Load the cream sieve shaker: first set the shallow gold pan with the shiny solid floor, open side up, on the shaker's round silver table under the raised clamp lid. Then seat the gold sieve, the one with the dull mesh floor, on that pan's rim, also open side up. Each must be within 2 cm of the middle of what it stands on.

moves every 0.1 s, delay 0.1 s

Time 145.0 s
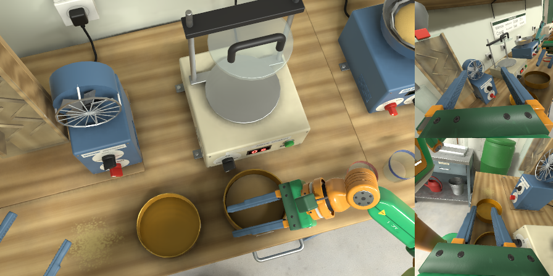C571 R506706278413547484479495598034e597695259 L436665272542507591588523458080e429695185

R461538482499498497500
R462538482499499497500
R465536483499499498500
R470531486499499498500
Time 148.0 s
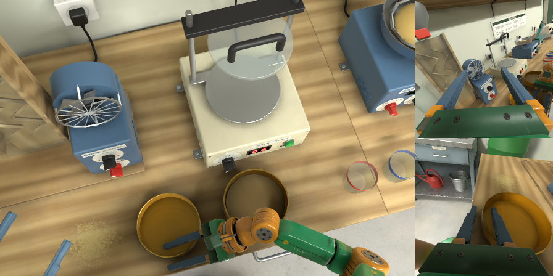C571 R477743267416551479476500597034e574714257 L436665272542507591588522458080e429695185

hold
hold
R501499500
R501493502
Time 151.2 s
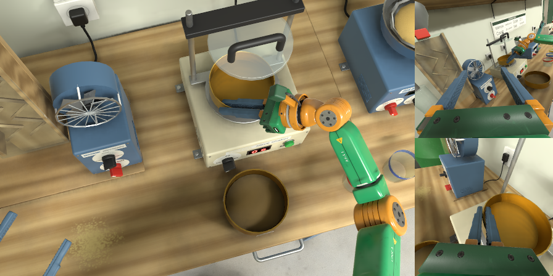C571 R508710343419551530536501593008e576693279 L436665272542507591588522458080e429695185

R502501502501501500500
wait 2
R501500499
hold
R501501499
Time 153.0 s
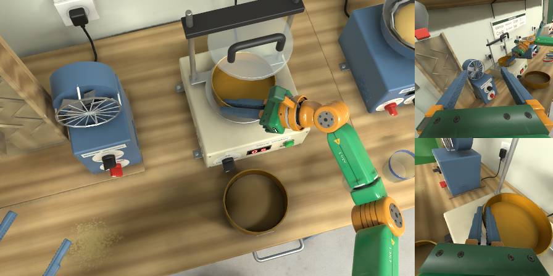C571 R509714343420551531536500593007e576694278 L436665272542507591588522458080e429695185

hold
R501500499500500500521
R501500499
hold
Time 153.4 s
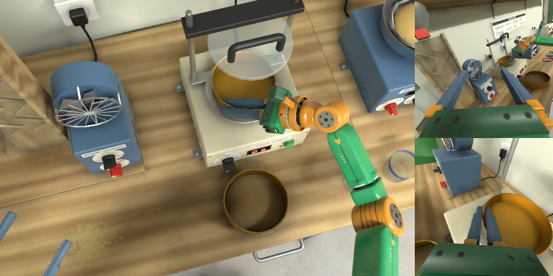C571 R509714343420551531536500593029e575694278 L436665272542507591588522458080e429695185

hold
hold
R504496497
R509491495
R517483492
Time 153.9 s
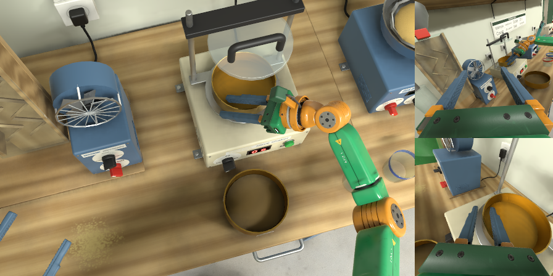C571 R510713343420551531537500593028e577694278 L436665272542507591588522458080e429695185

R524476490
R525475488
R521480486500500500506
R518489478
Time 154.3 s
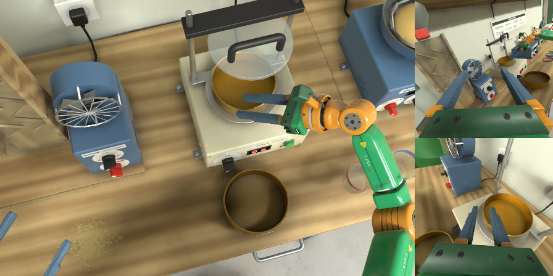C571 R519703338420551532537500593034e585691275 L436665272542507591588523458080e429695185

R517497469500499501500
R515506459499497501500
R512514451499496500500
R507520446499494500500e527498462
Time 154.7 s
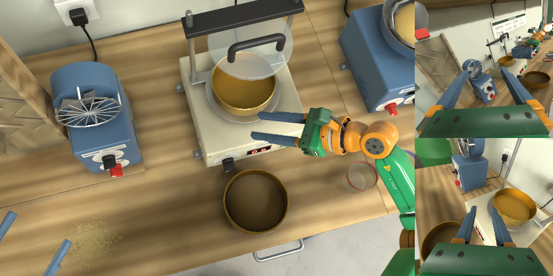C571 R526705323419551531535500594034e598690262 L436665272542507591588522458080e429695185

R503523445499491500500e521498464
R501525446499490499500e515499466
R500525447499490498500e510502468
R499525447499490498500
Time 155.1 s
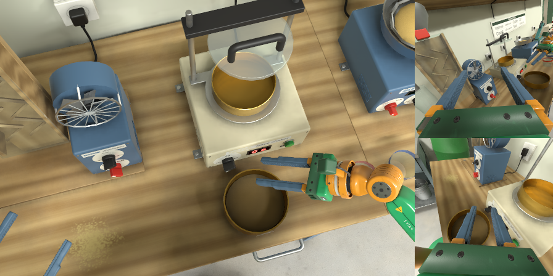C571 R526715302417552521524499597034e605690248 L436665272542507591588522458080e429695185

R499525448499491499500
R500522454499492499500
R500518461499494499500
R500514472499496499500
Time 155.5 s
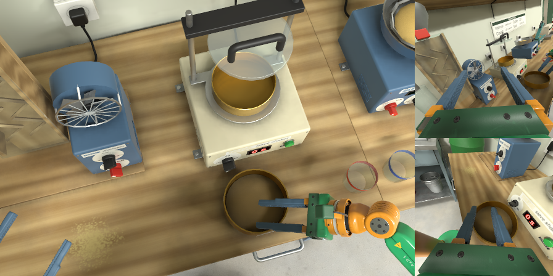C571 R526724283416554512514500599034e605694234 L436665272542507591588523458080e429695185

R500509482500497499500
R500505490
hold
hold
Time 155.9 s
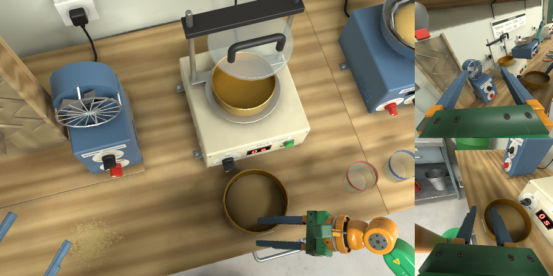C571 R526726278417554510512499599034e604694230 L436665272542507591588523458080e429695185

hold
hold
R500501500
hold
hold
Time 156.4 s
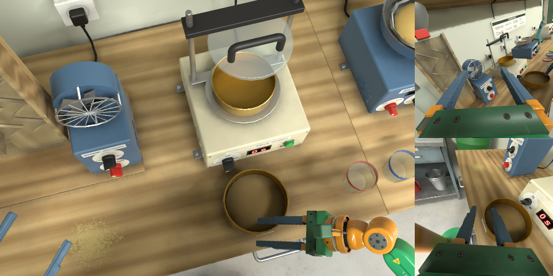C571 R526727278417554510512500599034e604694230 L436665272542507591588523458080e429695185

R498505501
R495511502
R491519504499499500500
R489525505
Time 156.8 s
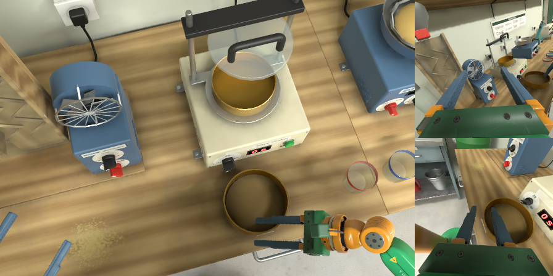C571 R524730279417554510511500599034e604696233 L436665272542507591588523458080e429695185

R490525505
R492521503
R495514501
R498509500
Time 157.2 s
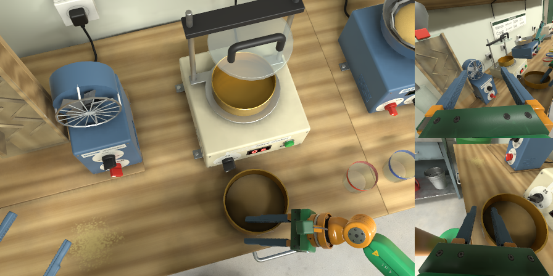C571 R520739281416554508510501599034e600701235 L436665272542507591588523458080e429695185

hold
hold
hold
hold
R500500499500500500466
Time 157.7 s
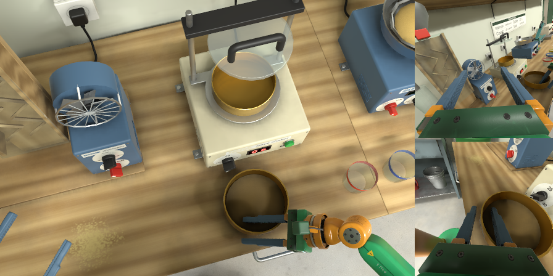C571 R520741281417555509511501599034e600701235 L436665272542507591588523458080e429695185

hold
hold
hold
R501499500
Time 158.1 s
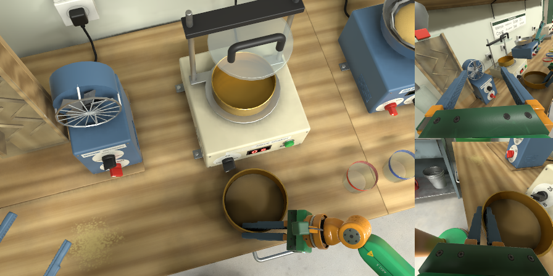C571 R519741281417555509511501599009e600701235 L436665272542507591588523458080e429695185

R500494501
R499487501
R498481501
R498478501
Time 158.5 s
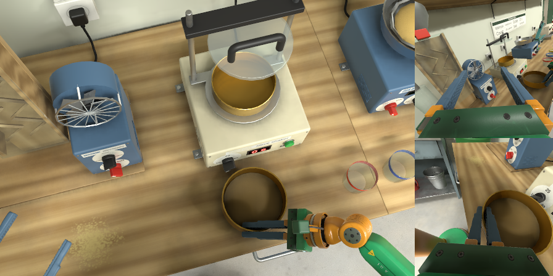C571 R519737281417555508511501599008e601700237 L436665272542507591588523458080e429695185

R498480501
R499484501
R500491500
R500496499
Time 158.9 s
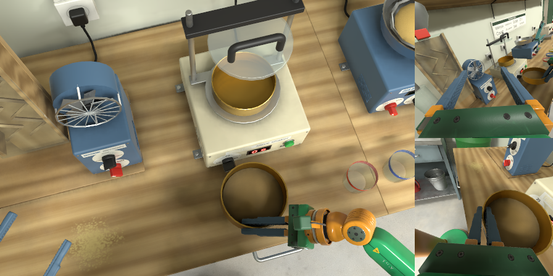C571 R518730282417555509511501599008e602698239 L436665272542507591588523458080e429695185

hold
hold
R502493498501499500500
R502484499
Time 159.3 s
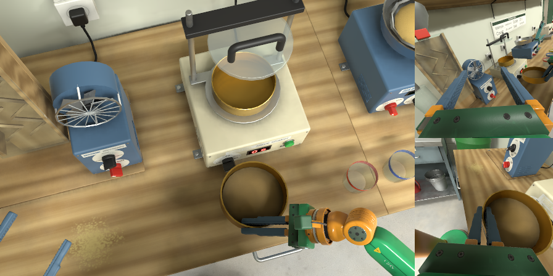C571 R518729282417555508510501599008e603697239 L436665272542507591588522458080e429695185

R502470504502499499500
R501459511502498500500
R500454520502499500500
R498453529502501500500
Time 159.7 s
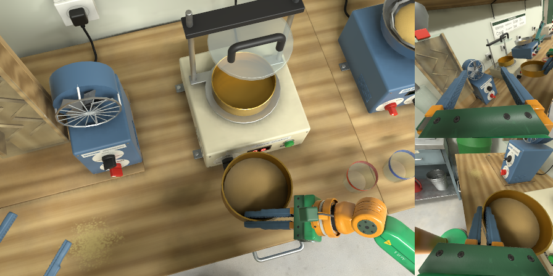C571 R519713286417556508508499600008e605691247 L436665272542507591588523458080e429695185

R497457537502504500500
R497463542503506500500
R496473547504509500500
R495484551504511500500
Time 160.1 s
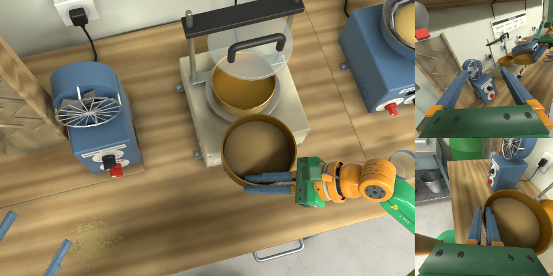C571 R517698303419556515515496599008e600686262 L436665272542507591588523458080e429695185

R493493554504509500500
R491499555505506499500
R489504555504505499500
R489506553503505499500
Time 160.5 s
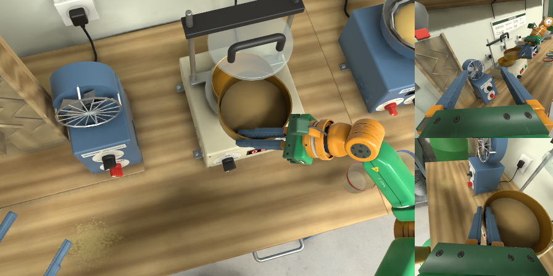C571 R514697325421556524524493597008e588688275 L436665272542507591588523458080e429695185

R491507545502505499500
R493506536502505499500
R496504525502504500500
R498503516
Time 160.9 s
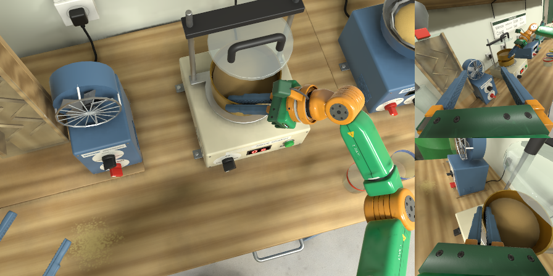C571 R510699341423557528529492595008e577686281 L436665272542507591588522458080e429695185

R500502508501502500500
hold
hold
hold
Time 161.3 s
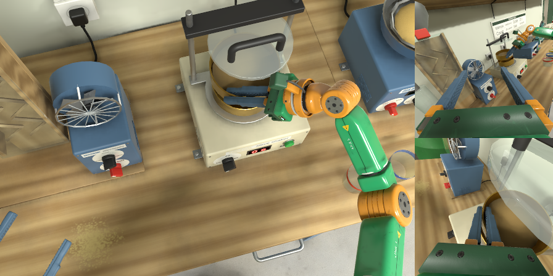C571 R510700343423557530530492595008e576685282 L436665272542507591588522458080e429695185

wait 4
R501499498
hold
hold
hold
R501501498
R501503498
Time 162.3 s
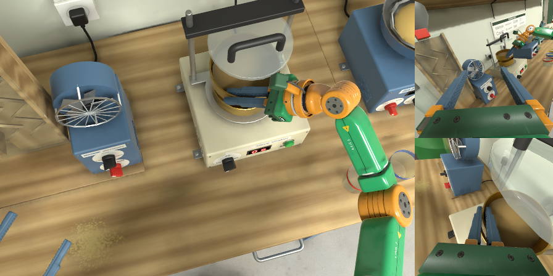C571 R510700343423557530530492595008e576686282 L436665272542507591588522458080e429695185

R502504498
R502505498
R502505498501500501500
R502505498
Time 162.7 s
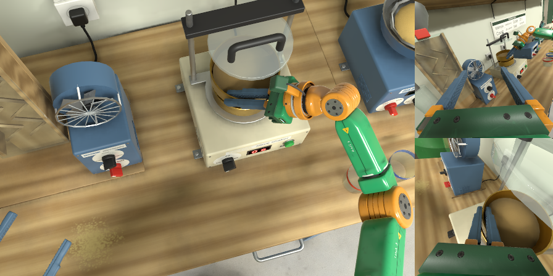C571 R510702343423556530530492595008e577687281 L436665272542507591588522458080e429695185

R501505498
R501504498
R500502495
R500500493
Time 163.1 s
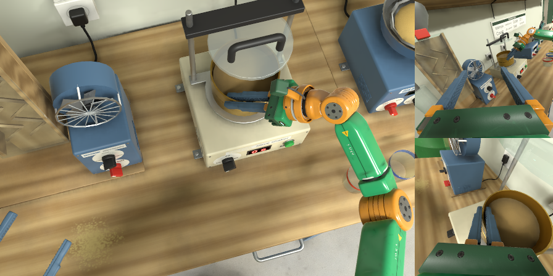C571 R510704342423556530530491595008e578688280 L436665272542507591588522458080e429695185

R500499493
R500499496498500500500
R501498499493500501500
R501498502491500502500
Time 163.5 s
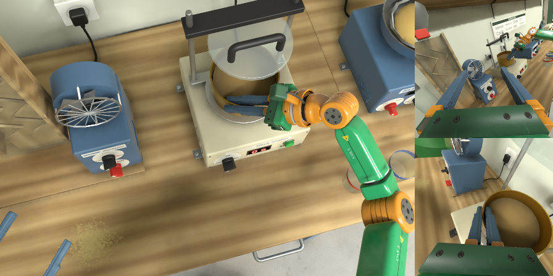C571 R510704340423557529531494595008e577688281 L436665272542507591588523458080e429695185

R501501502495500501500
R501504500
R502505499
R502505498
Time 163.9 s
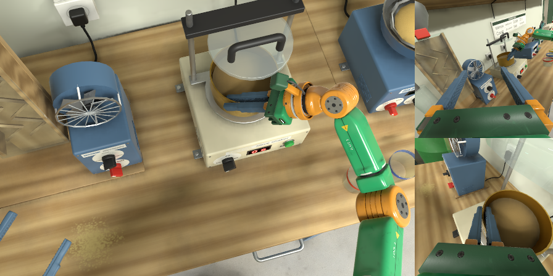C571 R510705341422557525530500595008e576687282 L436665272542507591588522458080e429695185

R501499499
hold
hold
hold
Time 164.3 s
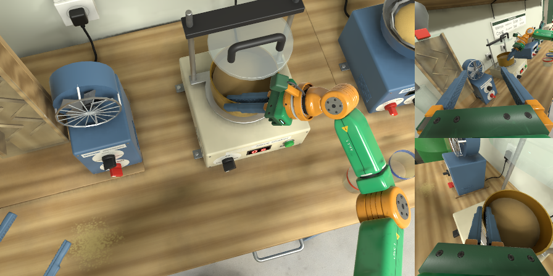C571 R510705341422557525530501595008e576687282 L436665272542507591588522458080e429695185

hold
hold
R501500498500500500520
R501500499
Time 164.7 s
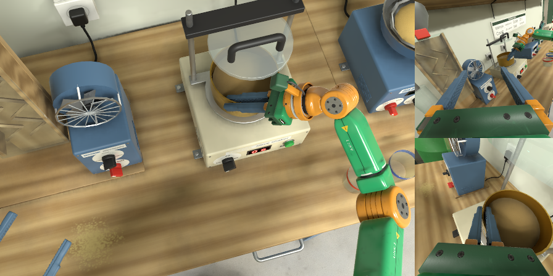C571 R510705341422557525530501595009e576687282 L436665272542507591588523458080e429695185

hold
hold
R503498498
R507493497
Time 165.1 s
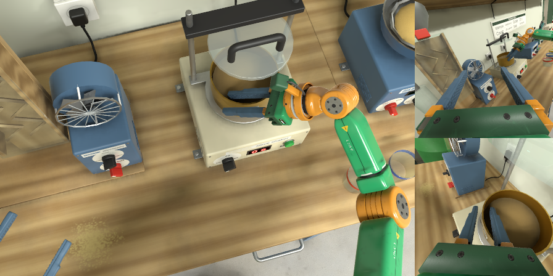C571 R510705341422557524530501595028e576687282 L436665272542507591588522458080e429695185

R513487495
R519480493
R523477491
R521480491
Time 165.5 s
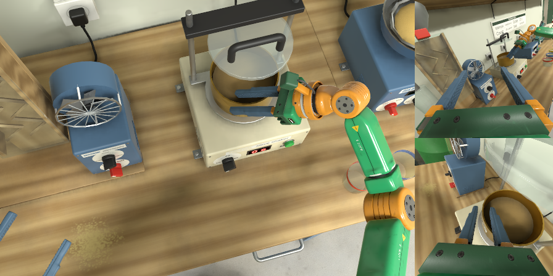C571 R516699339422557525531501595028e581684280 L436665272542507591588522458080e429695185

R519483487
R518486478
R518489468
R518492459499499500500
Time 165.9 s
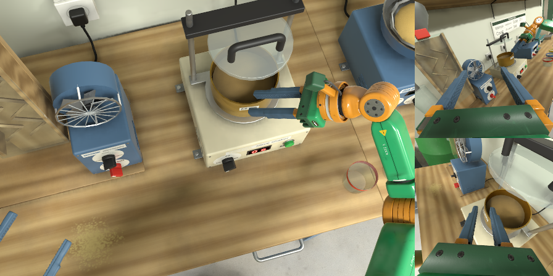C571 R524692333422557525531500595028e590683275 L436665272542507591588522458080e429695185

R516495456499499500532
R512497461
R508499470
R504500480498498500500
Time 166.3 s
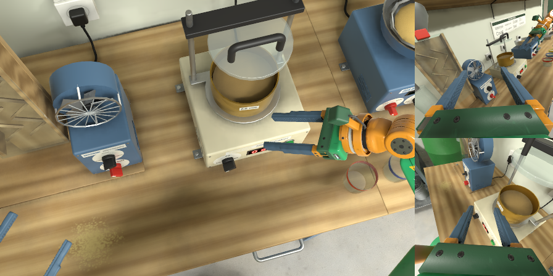C571 R530689317422557526531500595060e601680264 L436665272542507591588523458080e429695185

R502500488
hold
hold
hold
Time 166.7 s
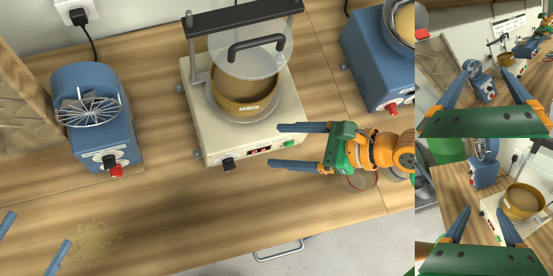C571 R531689313422558524530501595060e603679262 L436665272542507591588522458080e429695185

hold
hold
hold
hold
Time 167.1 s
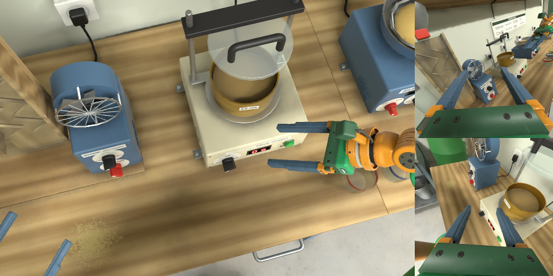C571 R531689313422558523530502595060e603679262 L436665272542507591588523458080e429695185

hold
hold
hold
hold
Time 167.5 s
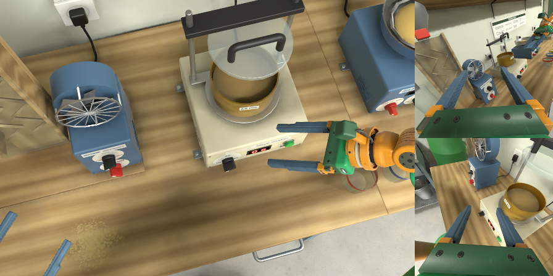C571 R531689313422558523530502595060e603679262 L436665272542507591588523458080e429695185

done
